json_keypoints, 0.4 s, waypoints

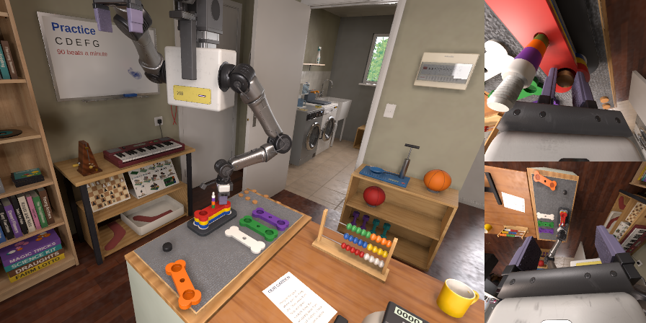R 569 100 818, 0 0 -100, 0 -100 0, 94. L 160 213 102, 1 0 -100, -82 -58 -1, 28. Base. Camera 1116 670 763, -86 -33 -39, -38 92 6
{"right": {"points": [568.7, 99.8, 937.7, 568.9, 156.8, 817.7, 568.8, 42.8, 817.7]}, "left": {"points": [158.7, 212.9, 222.0, 140.1, 199.1, 101.9, 179.3, 226.8, 102.2]}, "base": [0.0, 0.0, 0.000]}

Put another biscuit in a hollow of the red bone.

{"right": {"points": [568.7, 99.7, 937.6, 568.8, 156.8, 817.6, 568.7, 42.8, 817.5]}, "left": {"points": [157.6, 212.7, 220.0, 135.5, 196.3, 99.8, 182.0, 229.3, 100.2]}, "base": [0.1, 0.0, 0.000]}
